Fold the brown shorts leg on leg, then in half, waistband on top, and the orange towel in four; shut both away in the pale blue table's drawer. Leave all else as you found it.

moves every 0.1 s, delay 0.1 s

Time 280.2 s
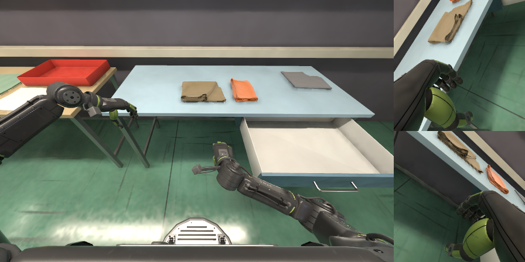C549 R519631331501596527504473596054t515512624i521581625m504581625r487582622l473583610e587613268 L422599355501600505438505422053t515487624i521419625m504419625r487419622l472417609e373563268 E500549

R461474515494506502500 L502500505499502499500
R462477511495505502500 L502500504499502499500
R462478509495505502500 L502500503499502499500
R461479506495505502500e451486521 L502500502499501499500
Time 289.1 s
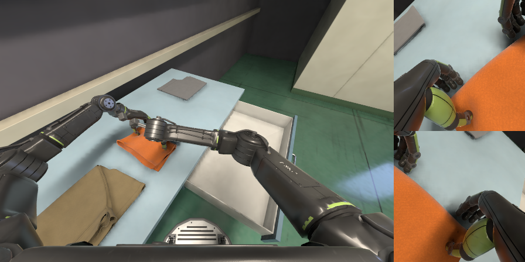C549 R465626343487599496533508594050t515514624i521579625m504579625r487580622l473581610e538581307 L429625365502599487432492427050t515485624i521421625m504421625r487420622l472418609e386574284 E500549

L500502498
R501501499
R501501499 L501503498
Lt501502500
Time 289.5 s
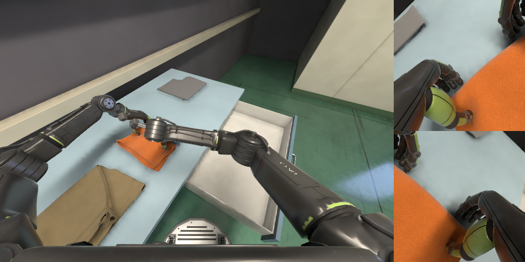C549 R465626344487599496533508594050t515515624i521579625m504579625r487580622l473581610e538581307 L429625365502599487432492427049t515485625i521421625m504421625r487420622l472418609e386574284 E500549

R500501499
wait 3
Rt500505500i500495500m500495500r500495500l499497500 Lt501496500i500505500m500505500r500505500l500504500
hold
Ri500495500m500495500r500495500 Lt500495500i500505500m500505500r500505500l500504500
Rt501504500i500495500m500495500r500495500l500497500 Li500504500m500505500r500505500l500504500
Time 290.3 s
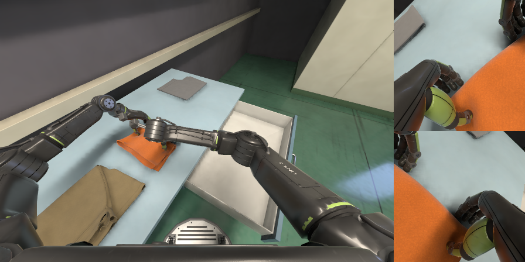C549 R465626344487599495533509594044t514516624i521576625m504576625r487576622l472579610e538581307 L429626365502599487432492427045t515484624i521424625m504424625r487424622l472421609e386574284 E500549

Rt501504500i500495500m500495500r500495500l500497500 Lt500496500i500504500m500505500r500505500l500504500
Rt501500500i500495500m500495500r500495500l500497500 L501503499t501500500i500504500m500505500r500505500l500504500
Ri500495500m500495500r500495500l500497500 Li500504500m500505500r500505500l500504500
R502501500i500495500m500495500r500495500l500497500 Li500504500m500505500r500505500l500505500
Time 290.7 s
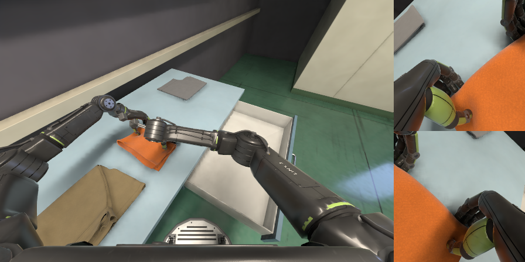C549 R465626344487599495533509594037t515517624i521569625m504569625r487570622l472575610e538581307 L429626365502599487432492427039t515484624i521430625m504431625r488430622l472427609e387574284 E500549

Ri500495500m500495500r500495500l500496500 Li500504500m500505500r500505500l500505500
R501502500i500495500m500495500r500494500l500496500 Li500504500m500505500r500505500l500505500
Ri500494500m500495500r500494500l500496500 Li500504500m500505500r500505500l500506500
R501501499i500494500m500495500r500494500l500495500 Li500505500m500505500r500505500l501506500
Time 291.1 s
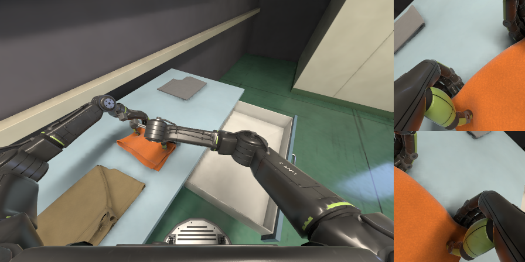C549 R465627344487599495533509594033t515516624i521564626m504563625r487564622l472571610e538581307 L429626365502599487432492427035t515485624i521433625m504436625r488436622l472432609e387574284 E500549

Ri500494500m500494500r500494500l500494500 Li500505500m500505500r500505500l501506500
R501502499i500493499m500494499r500494500l500494500 Li500505500m500506500r500505500l500506500
Rt500501500i500493499m500494499r500494500l500494499 Li500505500m500506500r500505500l500506500
Ri500493500m500494500r500494500l500494500 Li500505500m500506500r500505500l500506500
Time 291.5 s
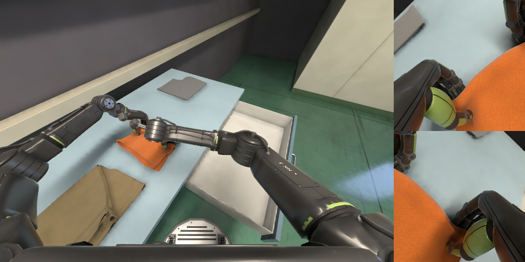C549 R465627344487599495533509594027t515516624i521558626m504557626r487556622l472565610e538581307 L429626365502599487432492427029t515485624i521439625m504442626r487442622l473440610e386574284 E500549

Rr500494499l500494500 Li500506500m500506499r500505500l500506500
Ri500493498m500495500r500494499l500495500 Li499506500m500506499r500505500l500506500
Ri500493498m501494500l500494500 Li499507499m500506499r500506500l500506500
Rt500510499m501498499l500492500 L500504497i500507499
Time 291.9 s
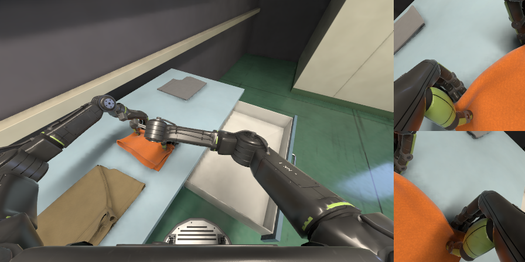C549 R465627344487599495533509594020t515516624i521550625m504550626r487548622l472557609e538581307 L429626365502599487432492427023t515485624i521445626m504449626r487449622l472448610e386574284 E500549

Rt501515498i499495498m500499498 Lt500498500i500507499
Rt501517498i499493497m500498498 L499503498t500493500i500505499m500501500
Rt501515498 Lt500487499m500502499
Lt501482498i499504498m500504498
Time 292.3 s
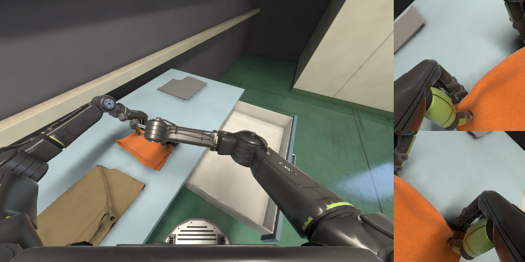C549 R464627344487599495532509594011t515522624i521547624m504549624r487547621l472550610e538582307 L429626365502599487432492427019t515485624i521451625m504452626r487453622l472451610e386574284 E500549

Rt501513498m500496499 Lt501481497i499506498m501505498
Rt501513498m500495499 Lt500482498
Rt501513498
Rt501514498 Lt500484497i500507497
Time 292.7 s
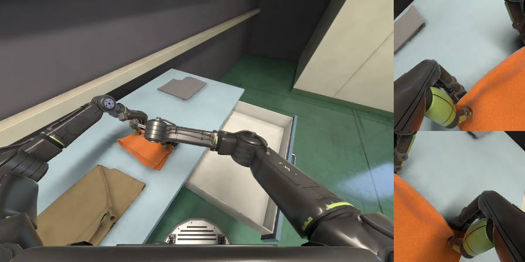C549 R464627344487599495532509594010t515523624i521547624m504548625r487547621l472549609e538582307 L429626365502599487432492427013t516480624i521451625m504452626r487453622l472451610e386574285 E500549

Lt500483497i500508497
Rt502524494i498490496m501493497 Lt501474493i498512494m500507496
Rt504537486i497483491m502489494 L501503499t503461486i497519491m501511494
R503501500t505544480i497478488m502487492 L501502499t504455481i498523488m501513493
R503501500 Lt504457481
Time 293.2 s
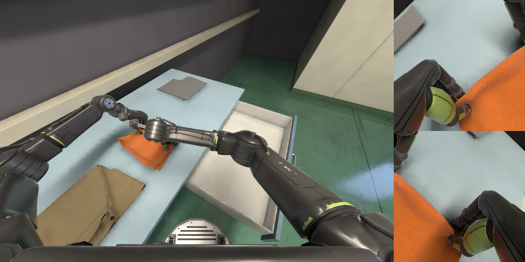C549 R465626344487599495532509594005t516527624i521546624m502547626r487547621l472549609e538581307 L429625365502599487432492427005t516474624i520453624m502453625r487453622l472451610e387574285 E500549

Rm503488493 L500501499
Rt505543480 Lt504457480
hold
Rm502487492 Lt504457480
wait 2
R503496500 L500497499
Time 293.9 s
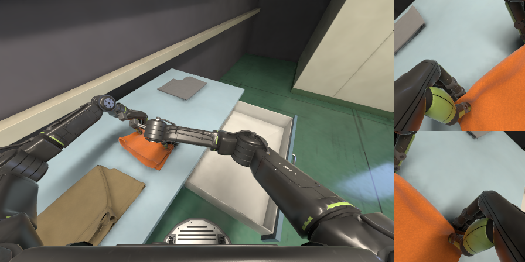C549 R465626344487599495532509594005t516528624i521546624m503548626r487547621l472549609e538581307 L429625365502599487432492427005t517472624i521453624m504453626r487453622l472451610e387574284 E500549

R503490499502500499500e499491504 L500491498501500499500
R502484498503501498500e498480508 L499484498503500498500
R500479496504501497500e496477508 L498479497504500498500
R499477494504500497500e494476507 L498477496504500497500
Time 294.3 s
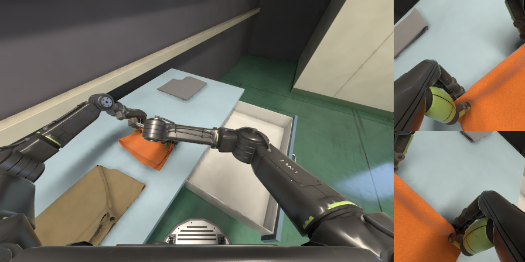C549 R465623343488599498533506594004t516528624i521547624m503548626r487547621l472549609e538577308 L429622364504599489432494427004t517472624i521453625m504453626r487453622l472451610e385573282 E500549

R499477494504500497500e494475506 L498476495505500497500
R498478493505500497500e492475505 L496477493505500497500
R497479490506500497500e489481502 L495477491506500497500
R496479489506500496500e489485500 L495478490506500497500
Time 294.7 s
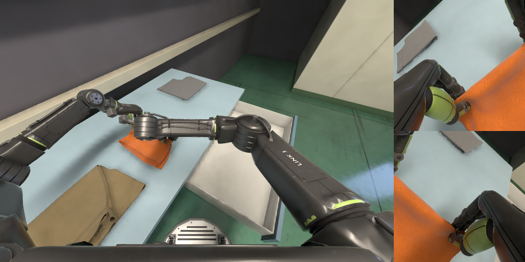C549 R464612341493600506533496594004t516529624i521547625m503548626r487547621l472549609e535565311 L428612362509600496432503427004t517471624i521452625m504453626r487453622l472451610e379569276 E500549

R496479489505500496500e488487499 L495477490506500497500
R496479490505500497500e487484499 L495478491506500497500
R497479491505500497500e490476500 L495477492506500497500
R497479492505500497500 L496477493505500497500
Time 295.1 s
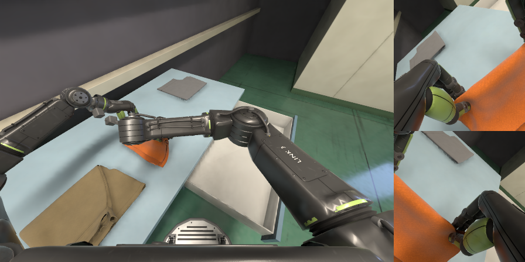C549 R462603337499599515533487593004t516529624i521547625m503549626r487547621l472549609e530557311 L426603358513599506432513428004t517471624i521452625m504453626r487453622l472451610e375566269 E500549

R497478492505500497500 L496477493505500497500
R497478492505500497500e489482497 L496477493505500497500
R498480492504500497500e490476497 L496478493505500497500e497496495
R499483493503500498500e492481497 L497481494504500498500e495494491
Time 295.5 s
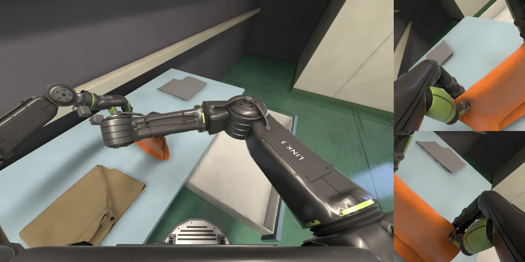C549 R460594335503597522532478592004t516529624i521548625m503549627r487547621l472549609e526548310 L424594356518598513433522429004t517471624i521452625m504452626r487453622l472451610e372564264 E500549

R500487495503500498500 L498486496503500498500
L500491498
R501497499 Li497524487
hold
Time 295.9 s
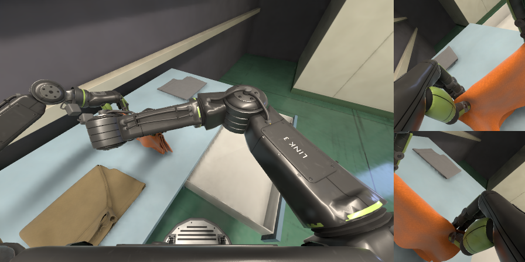C549 R459590334505597525532474591004t516530624i521548625m503549627r487547621l472549609e525545310 L424589355520597516433525430004t517470624i521451625m504452626r487453622l472451610e371562263 E500549

L500498500
hold
hold
hold
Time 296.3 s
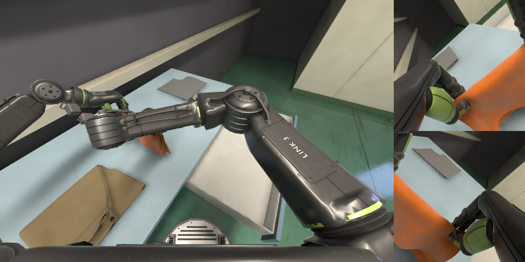C549 R459589334505597525532474591004t516530624i521548625m503549627r487547621l472549609e525545309 L424589355520597516433525430004t517470624i521451625m504452626r487453622l472451610e371562263 E500549

hold
hold
hold
hold
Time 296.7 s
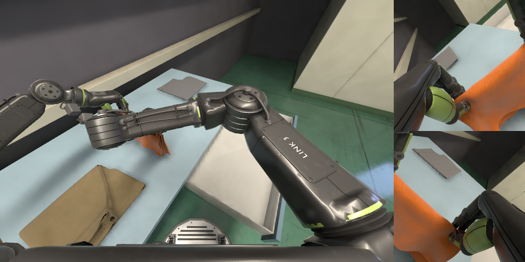C549 R459589334505597525532474591004t516530624i521548625m503549627r487547621l472549609e525545309 L424589355520597516433525430004t517470624i521451625m504452626r487453622l472451610e371562263 E500549

hold
hold
hold
hold
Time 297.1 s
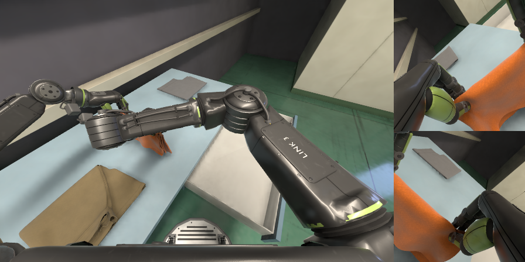C549 R459589334505597525532474591004t516530624i521548625m503549627r487547621l472549609e525545309 L424589355520597516433525430004t517470624i521451625m504452626r487453622l472451610e371562263 E500549

hold
hold
hold
hold
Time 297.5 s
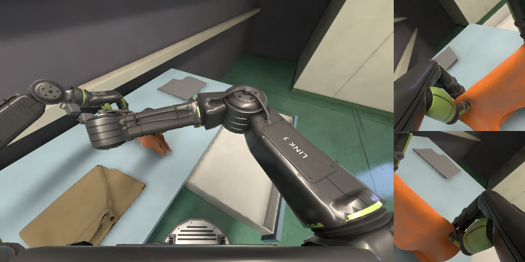C549 R459589334505597525532474591004t516530624i521548625m503549627r487547621l472549609e524545309 L424589355520597516433525430004t517470624i521451625m504452626r487453622l472451610e371562263 E500549

hold
hold
hold
hold
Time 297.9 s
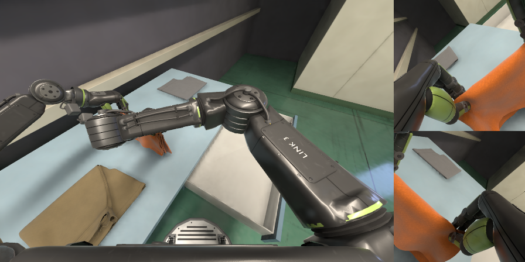C549 R459589334505597525532474591004t516530624i521548625m503549627r487547621l472549609e524545309 L424589355520597516433525430004t517470624i521451625m504452626r487453622l472451610e371562263 E500549

hold
hold
hold
hold
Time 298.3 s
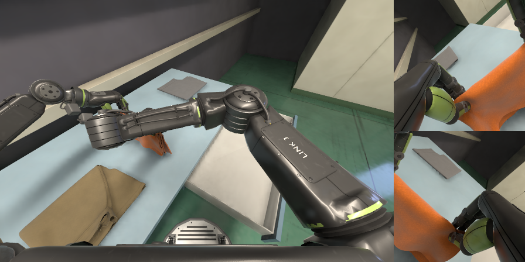C549 R459589334505597525532474591004t516530624i521548625m503549627r487547621l472549609e524545309 L424589355520597516433525430004t517470624i521451625m504452626r487453622l472451610e371562263 E500549

hold
hold
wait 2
B496500494
B489499481
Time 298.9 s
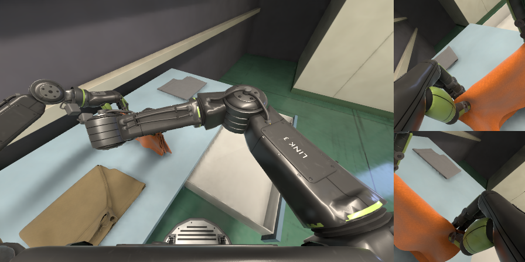C549 R459589334505597525532474591004t516530624i521548625m503549627r487547621l472549609e525545309 L424589355520597516433525430004t517470624i521451625m504452626r487453622l472451610e371562263 E500549

B479498465
B471498451
B465498441
B461497435
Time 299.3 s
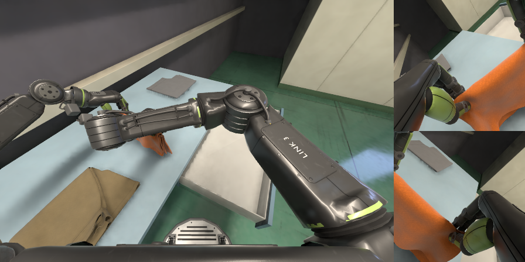C549 R460590333505597525532475591004t516530624i521548625m503549627r487547621l472549609e525545308 L424589354520597516433525430004t517470624i521451625m504452626r487453622l472451610e371562261 E500549

B460497432
B462498434
B464498439
B470498448
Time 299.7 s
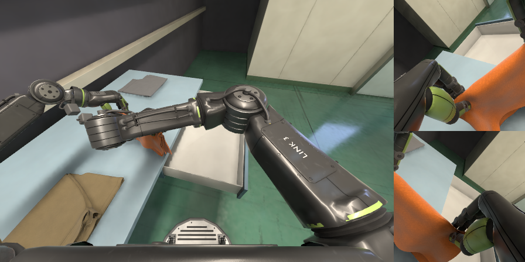C549 R459589334505597525532474591004t515530624i521548625m503549627r487547621l472549609e524545310 L423589355520597516433525430003t518470624i521451625m504452626r487453622l472451610e370562263 E500549

B477499460
B486499476
B494499490
hold
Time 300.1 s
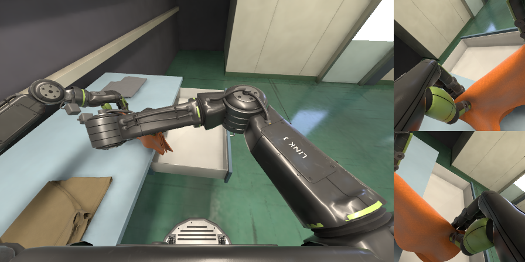C549 R459589334505597526532474591004t515530624i521548625m503549627r487547622l472549609e524545311 L423589355520597516433526430003t518470624i521451625m504453626r487453622l472451610e371562264 E500549

hold
hold
hold
hold
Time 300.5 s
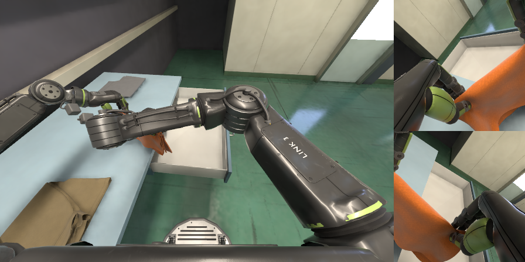C549 R459590334505597525532475591004t515530624i521548625m503549627r487547622l472549609e525545309 L424589355520597516433525430003t518470624i521451625m504453626r487453622l472451610e371562262 E500549

hold
hold
hold
R501499499 L501499499
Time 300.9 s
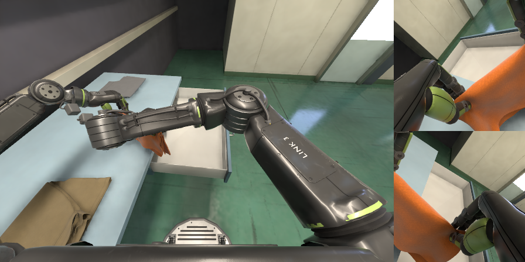C549 R459590334505597525532474591004t515530624i521548625m503549627r487547622l472549609e525545310 L424589355520597516433525430003t518470624i521451625m504452626r487453622l472451610e371562263 E500549

R505498500500498500500 L504498498500498500500
R512497502500494500500 L509497496500494500500
R521497505500490500500 L516497495500490501500
R528496508500487501500 L522497493499487501500
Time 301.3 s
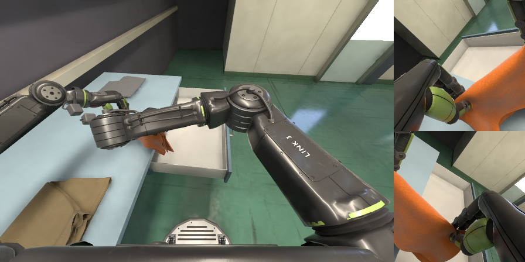C549 R462589334504597525528474593004t515530624i521548625m503549627r487547622l472549609e528545311 L425589354520597517436525427003t518470624i521451625m504452626r487453622l472451610e371562262 E500549

R532497509499485501500 L526497491499486501500
R533498508499485500500e548496506 L527497492500486500500
R531499506499487500500e548495503 L527499492499487500500
R530500505499488500500e547498500 L526501492499488500500
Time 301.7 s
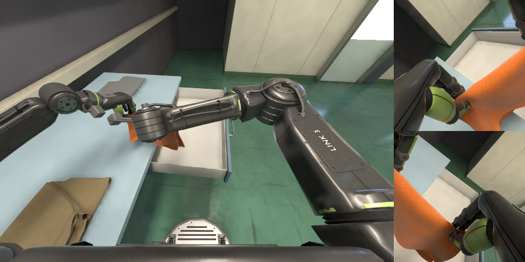C549 R474589338498597525508475597004t516530624i521548625m503549627r487547621l472549609e548543315 L435588351515597519452524415003t517470624i521451625m504452626r487453622l472451610e371561263 E500549

R530501504499490500500e543500497 L525501492499490500500
R530502503498493501500 L526502492499492500500
R528502501498495501500 L525501493499494501500
R527504498498497500500 L525502493
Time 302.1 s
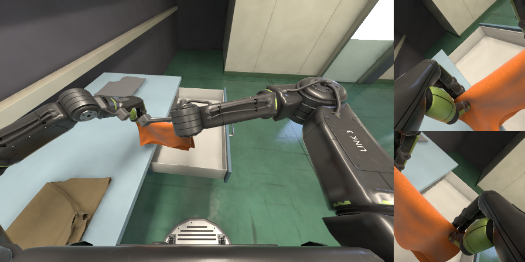C549 R486590341494597523493477597004t516530624i521548625m503549627r487547621l472549609e568543314 L446589348512597520466523409003t517470624i521451625m504452626r487453622l472451610e374564269 E500549

R527506497 L525504493499498501500
R527509497498500500500e528502491 L525507493
R527511497 L526510494498500500500e515510518
R527513497498500500500 L526513495497500501500e516507518
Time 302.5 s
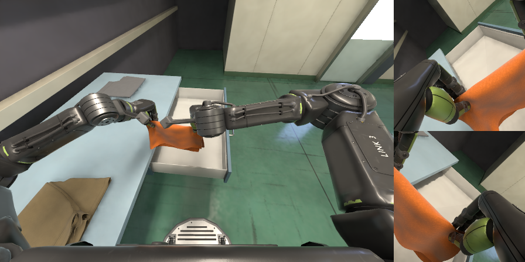C549 R498592340493598520490479597004t516530624i521548625m503549626r487547621l472549609e580544310 L457591346510598519469521407003t517470624i521451625m504452626r487453622l472451610e379568277 E500549

R527514498497500501500 L526514496498500501500
R527520498497500500500 L527519495497500500500
R524516498498500500500 L523516496497500500500
R518512497498500500500 L518512497
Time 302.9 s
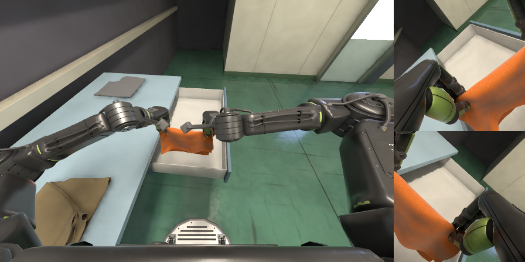C549 R509600339493598517490483598004t516530624i521548625m503549626r487547621l472549609e592548305 L468599344510598515469517406003t517470624i521451625m504452626r487453622l472451610e386574284 E500549

R511507498 L511507497499500500500
L504503498
hold
hold
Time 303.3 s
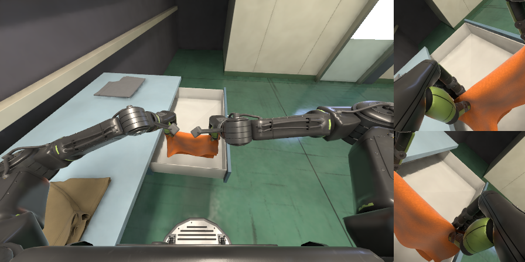C549 R514604339493599515490484598004t516530624i521548625m503549626r487547621l472549609e596550302 L473603343510599513469515406003t517470624i521451625m504452626r487453622l472451610e390577287 E500549

hold
hold
hold
hold
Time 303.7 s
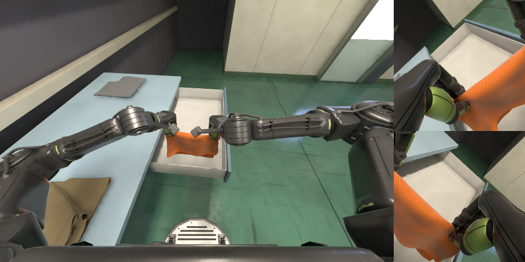C549 R514604339493599515490484598004t516530624i521548625m503549626r487547621l472549609e597550302 L473603343510599513469515406003t517470624i521451625m504452626r487453622l472451610e390577287 E500549

hold
hold
hold
hold
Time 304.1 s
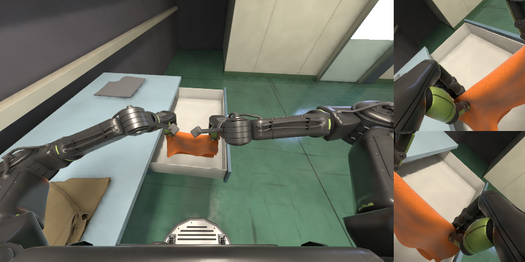C549 R514604339493599515490484598004t516530624i521548625m503549626r487547621l472549609e597550302 L473603343510599513469515406003t517470624i521451625m504452626r487453622l472451610e390577287 E500549

hold
R500506499499500500500 L500505499499500500500
R500513499497500500500 L500512499498500500500
R500520499496500501500 L499520498497500501500
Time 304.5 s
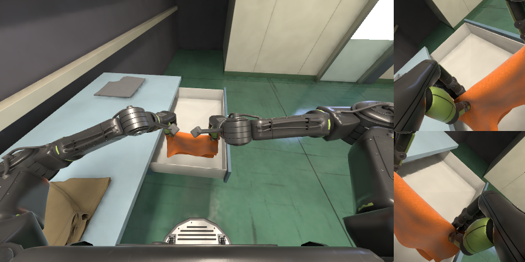C549 R514605339493599514490485598004t516530624i521548625m503549626r487547621l472549609e596551302 L473604343510599512469515406003t517470624i521451625m504452626r487453622l472451610e390577287 E500549

R499525499496500501500 L499526498496501501500
R499528499496500500500 L499528499495501500500
R499529498496499500500 L499528499495500500500
R499528498496499501500e497511500 L499528498496500500500
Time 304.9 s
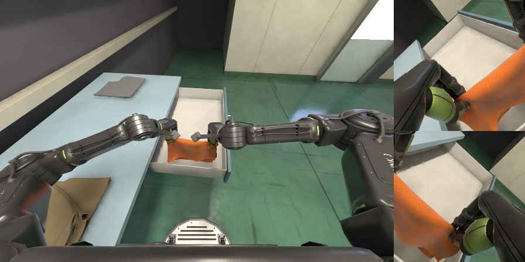C549 R514616338492599508491491599004t516530624i521548625m503549626r487547621l472549609e596557302 L473615343509599506468509406003t517470624i521452625m504452626r487453622l472451610e391581285 E500549

R499526498495500501500 L499527498496500501500
R499521499 L499521498497500501500
R500515499498500500500t504541480 L500514499498500500500
R500507499498500500500 L500507499e500499501
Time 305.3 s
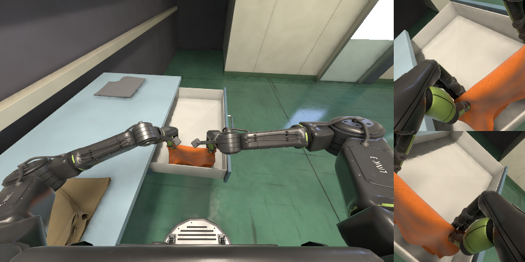C549 R513628338491600502490497599004t516529624i521547625m503548626r487547621l472549609e594562302 L472627342509600500468503405003t517470624i521452625m504452626r487453622l472451610e392585283 E500549

hold
hold
hold
hold
